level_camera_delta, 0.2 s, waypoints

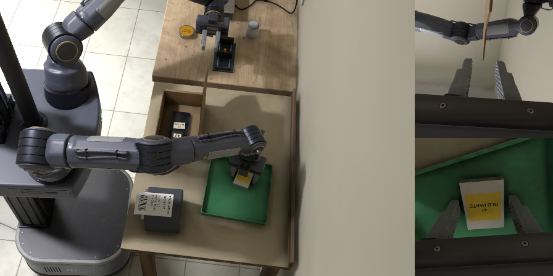R 195 1508 822, 0 100 0, 93 0 -36, 64. L 69 1273 1176, -10 0 -99, 99 0 -10, 30. Base. Camera 1530, 4 84 54, 100 -5 0

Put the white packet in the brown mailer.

R500504500500500500500 L500500500 B500500500
